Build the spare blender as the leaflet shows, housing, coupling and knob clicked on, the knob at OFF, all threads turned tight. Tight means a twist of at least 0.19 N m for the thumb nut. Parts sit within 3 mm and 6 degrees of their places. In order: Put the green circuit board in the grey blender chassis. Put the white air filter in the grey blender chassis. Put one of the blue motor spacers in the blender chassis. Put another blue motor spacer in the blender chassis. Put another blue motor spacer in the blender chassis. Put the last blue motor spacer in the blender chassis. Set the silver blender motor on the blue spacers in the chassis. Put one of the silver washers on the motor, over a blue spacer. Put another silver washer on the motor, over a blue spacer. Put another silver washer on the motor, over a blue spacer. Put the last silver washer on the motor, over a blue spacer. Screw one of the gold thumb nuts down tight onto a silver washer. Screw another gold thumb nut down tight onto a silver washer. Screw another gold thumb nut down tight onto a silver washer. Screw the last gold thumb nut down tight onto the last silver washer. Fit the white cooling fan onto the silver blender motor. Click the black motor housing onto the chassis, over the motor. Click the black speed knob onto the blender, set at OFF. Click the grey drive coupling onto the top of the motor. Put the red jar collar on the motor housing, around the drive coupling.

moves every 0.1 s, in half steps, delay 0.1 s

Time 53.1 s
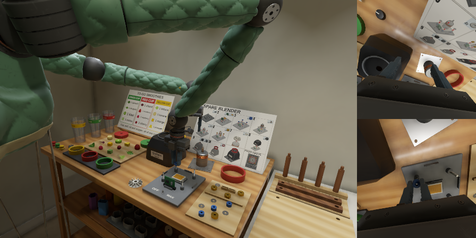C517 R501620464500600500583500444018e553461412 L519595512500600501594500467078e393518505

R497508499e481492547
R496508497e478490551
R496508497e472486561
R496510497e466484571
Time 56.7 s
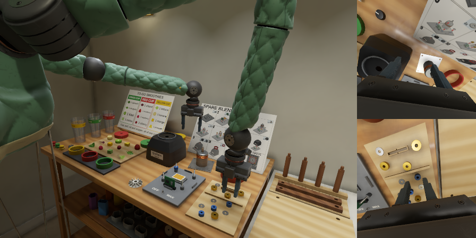C517 R550620411499600500583501444032e552438388 L520595512500600501594500467078e393518505

R496508496
hold
hold
hold
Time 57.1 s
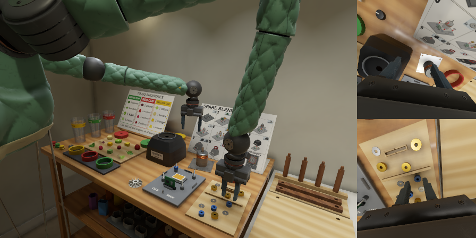C517 R550622411500600500583500444032e554442385 L519595512500600501594500467078e393518505

hold
hold
hold
R496496496
hold
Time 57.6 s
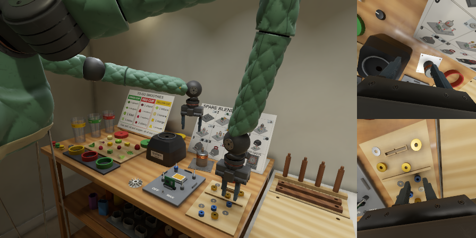C517 R550622411500600500583501444032e554442385 L520595512500600501594500467078e393518505

hold
hold
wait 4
R498504492e498514546
R499516489499500498500
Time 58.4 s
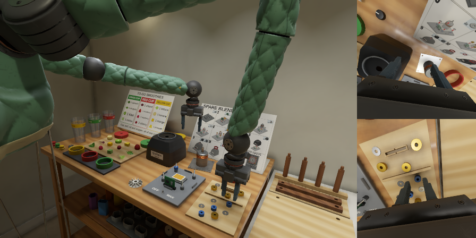C517 R550622411500600500583501444032e554443385 L520595512500600501594500467078e393518505

R500526491
R498528492
R497522495
R497512495
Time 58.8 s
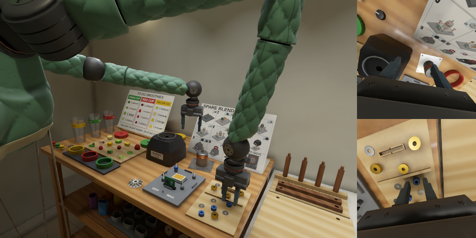C517 R550628410500600500583500444032e556449383 L520595512500600501594500467078e393518505

R496504497
hold
hold
R496494496500500500480
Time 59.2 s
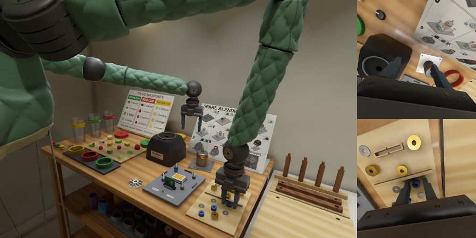C517 R550630410500600500583500444032e557451382 L520595512500600501594500467078e393518505

hold
hold
hold
hold
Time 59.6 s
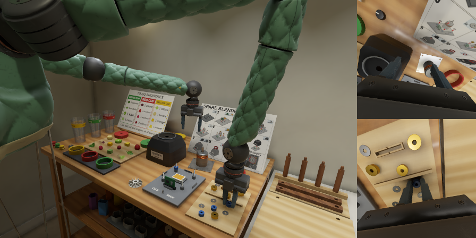C517 R550630410500600500583500444019e557451382 L520595512500600501594500467078e393518505

hold
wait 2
R497482495
R494466496
R484442504
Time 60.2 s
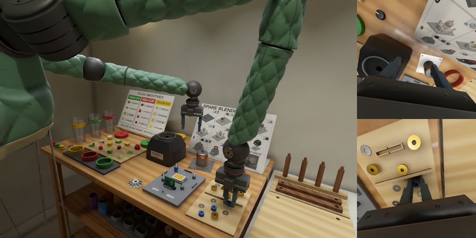C517 R550628410500600500583500444019e556450382 L520595512500600501594500467078e393518505

R470426511
R444436526e479454548
R418460538e494488528
R407480542e504518513
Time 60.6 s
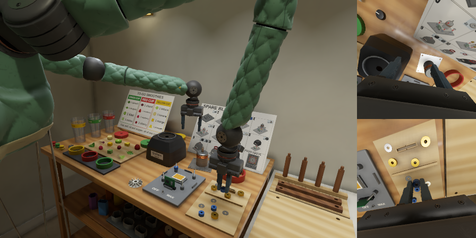C517 R542616414500600500583500444019e553439383 L519594512500600501594500467078e393518505

R403486544e510534506
R402490546e512540512
R401488549e514546515
R401488549e513550522
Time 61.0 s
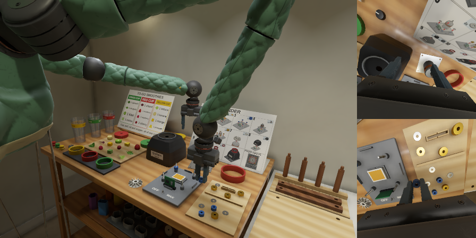C517 R522614425500600500583499444019e555444381 L520595512500600501594500467078e393518505

R401488549e511554530
R401490547e509548545
R406488544e502540562
R414488543e497530571
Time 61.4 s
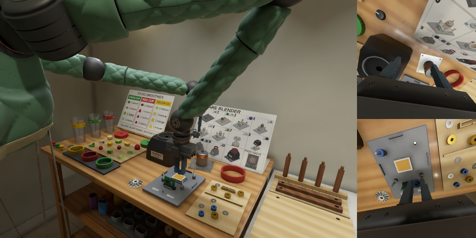C517 R503612435501600500583499444019e557454385 L519595512500600501594500467078e393518505

R423494538e494526574
R443504528e492524569
R460514518e492522560
R479518508
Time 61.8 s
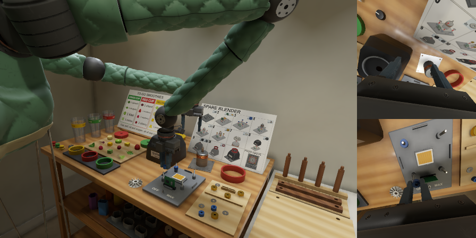C517 R489612443500600500583499444019e557461398 L520595512500600500594500467078e393518505

R491514500
R498506496
hold
hold
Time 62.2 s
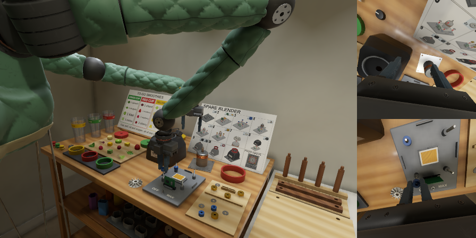C517 R487615443500600500583500444019e556464402 L520595512500600501594500467078e393518505

hold
hold
hold
R497500499
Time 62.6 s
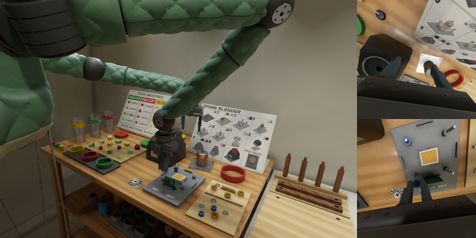C517 R487615444500600500583500444019e556464402 L519595512500600501594500467078e393518505

hold
R497498499
hold
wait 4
R497500499
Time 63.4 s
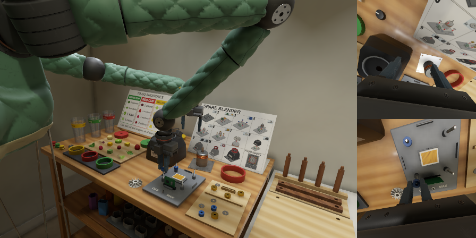C517 R487615444500600500583500444019e556464402 L520595512500600501594500467078e393518505

R499504498
R499506498
R496508497
R496508497e492500529
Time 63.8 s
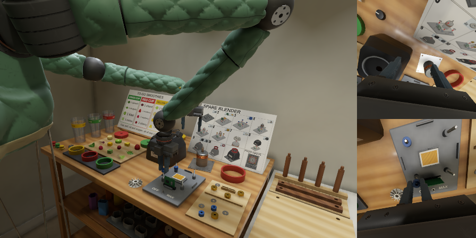C517 R488617444500600500583500444019e556465403 L520595512500600501594500467078e393518505

R496508497e487490542
R497510499e481484556
R497510499e476476568
R497510499e469474578
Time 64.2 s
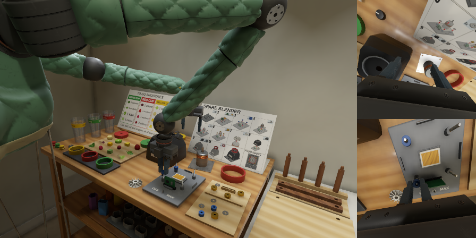C517 R487619444500600500583500444019e554464408 L520595512500600501594500467078e393518505

R497510499e463468588
R497510499e448466606
R497508499e424454636
R497504499e423458628
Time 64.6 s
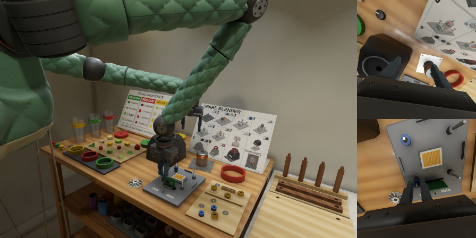C517 R487622444500600500583500444019e547458424 L520595512500600501594500467078e393518505

R498500496e453480572
Re487498520
Re499504503
hold
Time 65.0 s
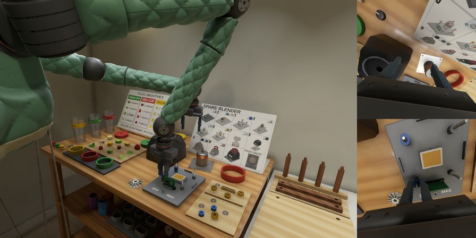C517 R487623444500600500583500444019e539453438 L519595513500600500594500467078e394518505

hold
hold
Re493502512
Re498502505
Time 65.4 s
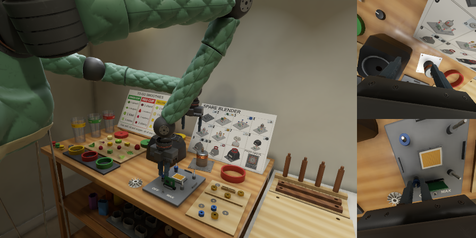C517 R488623444500600500583500444019e540453437 L520595512500600501594500467078e393518505

R500498496e502504499
Re499502503
hold
hold
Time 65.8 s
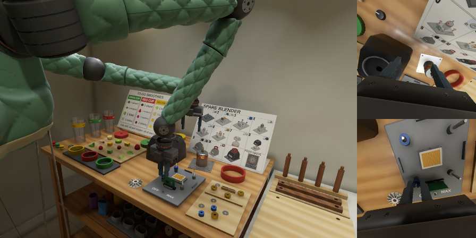C517 R488623444500600500583500444019e541454435 L519595512500600501594500467078e393518505

hold
R499484498e496490502
R499472498e506482481
R498460496e509476469
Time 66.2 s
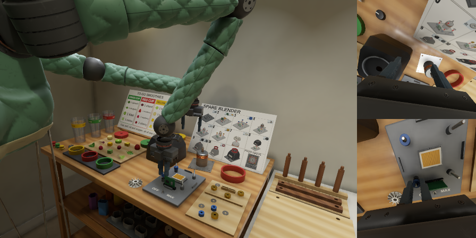C517 R488621444500600500583500444019e542454434 L520595513500600500594500467078e393518505

R498456496e505472470
R496464497e497474490
R496478500e489482510
R494490501498500501500e488490517
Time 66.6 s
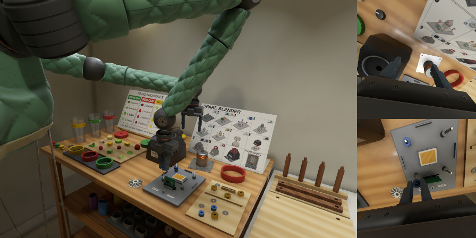C517 R488614443500600500583500444019e545448425 L520594512500600501594500467078e393518505

R496496500
hold
hold
hold
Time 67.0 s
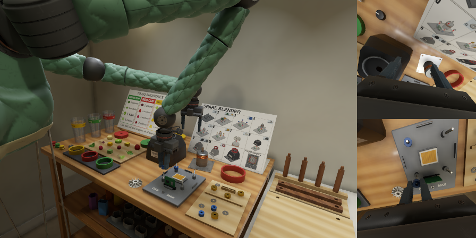C517 R488613444500600499583500444019e544447425 L519595513500600500594500467078e393518505

hold
R496496496
hold
hold
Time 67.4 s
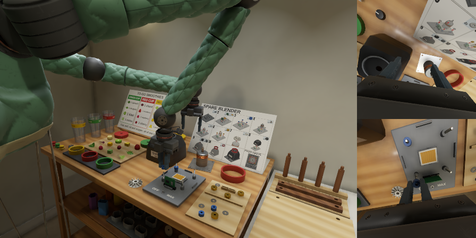C517 R488613444500600499583500444019e544447425 L520595512500600501594500467078e393518505

hold
hold
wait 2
Re488496517 L496494497e518512482
R496496497e485494514 Le517518485
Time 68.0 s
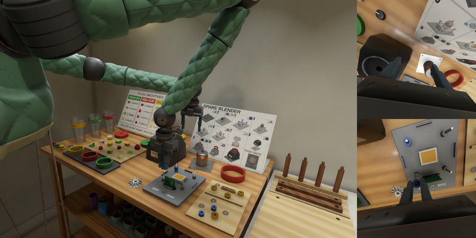C517 R488613444500600499583500444019e544447425 L520595512500600501594500467078e393518505

Re482492513 Le518520487
Re478490513 Le517522489
Re476490514 Le517524489
Re473490513 Le517526489
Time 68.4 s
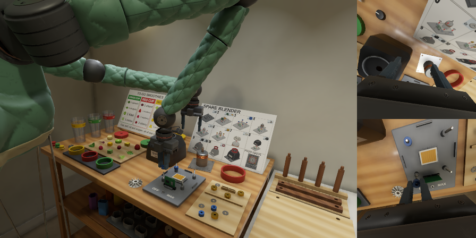C517 R487613444499600500583500444019e543447424 L520594512500600501594500467078e393521506

Re474490515 Le517522489
R498498496e474492515 L497496499e517522489
Re478494518 Le518518487
R496500497e480498519 L496498497e518516487
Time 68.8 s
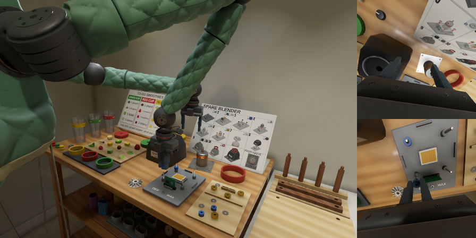C517 R488613444500600500583500444019e540445423 L520594513500600501594500467078e392524508

R496498497e485500519
Re488500521
hold
hold
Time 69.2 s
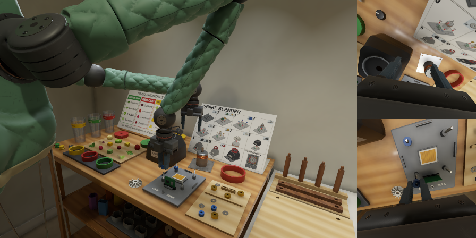C517 R488613443500600499583500444019e538444423 L519594512500600501594500467078e392525508

hold
hold
R497502499e498508510
R497506499e507518501
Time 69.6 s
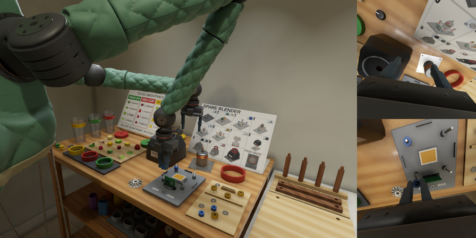C517 R488613444500600499583500444019e538445423 L519595512500600501594500467078e392525508

R498508496e513524496
R498508496e513526496
R497510499502500499500e508524503
R498510501e502518513
